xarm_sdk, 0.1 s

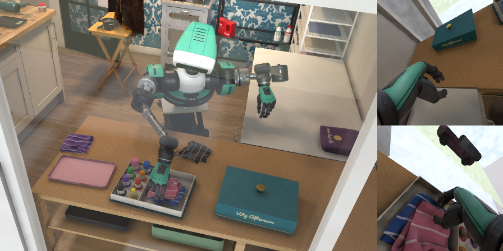R 819 -264 840, 6 -3 -100, 89 -45 7, 27, tips 15 26 124, 24 67 126, 6 68 125, -10 40 66, -22 39 59. L 493 278 990, -1 -1 -100, -100 -7 1, 24, tips 15 -27 124, 24 -66 125, 6 -66 125, -10 -40 66, -22 -39 59. Base. Camera 1880 -451 1993, -78 20 -59, 20 98 7
right.set_servo_cartesian([819.5, -263.9, 839.6, 176.2, 0.2, 63.0])
right.set_gripper_position(236)
right.move_thumb(14.9, 25.8, 124.3)
right.move_index(23.5, 67.3, 125.5)
right.move_middle(6.1, 67.6, 125.0)
right.move_ring(-9.7, 40.0, 65.9)
right.move_little(-21.6, 39.0, 59.3)
left.set_servo_cartesian([492.5, 277.8, 989.8, 179.4, -0.3, -85.7])
left.set_gripper_position(212)
left.move_thumb(15.5, -27.3, 124.3)
left.move_index(24.0, -66.0, 125.5)
left.move_middle(6.3, -66.5, 125.0)
left.move_ring(-9.8, -40.0, 66.0)
left.move_little(-21.6, -39.4, 59.4)
base.move(0.0, 0.0, 0.0)

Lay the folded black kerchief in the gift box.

right.set_servo_cartesian([818.0, -263.0, 849.0, 176.3, 0.2, 63.0])
right.move_thumb(14.8, 25.1, 124.4)
right.move_middle(5.9, 67.0, 125.3)
right.move_ring(-9.7, 40.0, 65.5)
right.move_little(-21.5, 38.8, 59.5)
left.set_servo_cartesian([492.6, 277.9, 989.8, 179.3, -0.3, -85.6])
left.set_gripper_position(216)
left.move_thumb(15.5, -27.4, 124.3)
left.move_index(24.4, -65.5, 125.7)
left.move_middle(6.2, -67.3, 125.4)
left.move_ring(-9.8, -40.2, 66.5)
left.move_little(-21.4, -39.2, 58.8)
base.move(0.1, 0.0, 0.0)
